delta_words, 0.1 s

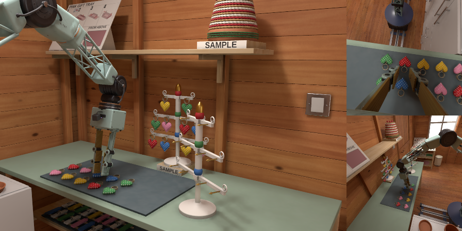R -286 431 1216, -13 97 -19, -82 0 57, 38. Base. Camera 510, 0 17 99, 100 -1 0

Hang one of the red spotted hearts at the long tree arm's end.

R down 4 tipaway 1 B500500500
